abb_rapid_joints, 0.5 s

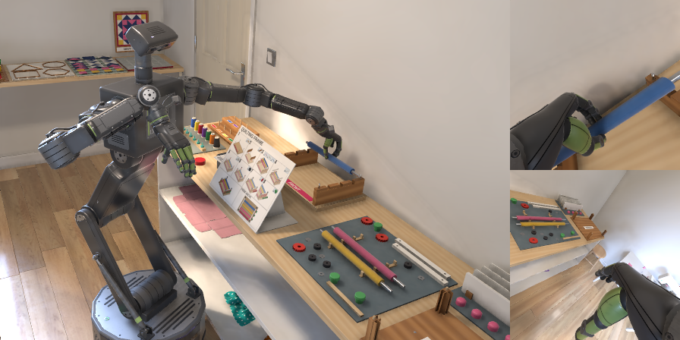R joints 96 69 -62 129 -101 98 -120, 401 -268 1171, 0 0 -100, 100 -8 0, 96, tips 15 -12 123, 21 106 124, 4 106 125, -13 107 122, -28 104 102. L joints 70 61 -73 62 48 -69 68, 559 592 942, 0 0 -100, -50 -87 0, 23, tips 15 -25 124, 24 -63 125, 6 -62 125, -10 -43 56, -22 -42 51. Torso joints 461. Base. Camera 1300 -1359 1857, -45 78 -44, 85 52 6
T_ROB_R: MoveAbsJ [96.0,69.2,-62.4,129.3,-101.0,97.7,-119.5], vmax, fine, tool0;
T_ROB_R: g_MoveTo 96.0;
T_ROB_R: Set_thumb [15.0,-12.1,123.1];
T_ROB_R: Set_index [21.1,105.7,124.2];
T_ROB_R: Set_middle [4.0,106.3,125.3];
T_ROB_R: Set_ring [-12.5,106.7,121.6];
T_ROB_R: Set_little [-28.2,104.4,102.2];
T_ROB_L: MoveAbsJ [69.8,61.3,-72.7,62.4,47.7,-68.5,68.2], vmax, fine, tool0;
T_ROB_L: g_MoveTo 22.6;
T_ROB_L: Set_thumb [15.4,-24.8,124.4];
T_ROB_L: Set_index [24.2,-62.5,125.2];
T_ROB_L: Set_middle [6.3,-62.4,125.1];
T_ROB_L: Set_ring [-10.2,-42.7,56.1];
T_ROB_L: Set_little [-21.8,-41.7,51.0];
Set_torso [461.1];
Set_base [0.0,0.0,0.0];

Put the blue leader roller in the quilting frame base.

T_ROB_R: Set_thumb [14.9,-12.0,123.1];
T_ROB_L: MoveAbsJ [67.8,61.6,-72.7,63.0,47.2,-67.2,70.0], vmax, fine, tool0;
T_ROB_L: g_MoveTo 8.0;
T_ROB_L: Set_thumb [16.3,-40.6,120.4];
T_ROB_L: Set_index [22.8,-54.7,122.7];
T_ROB_L: Set_middle [5.8,-53.6,121.3];
T_ROB_L: Set_ring [-10.3,-43.0,56.0];
T_ROB_L: Set_little [-21.2,-41.2,51.4];
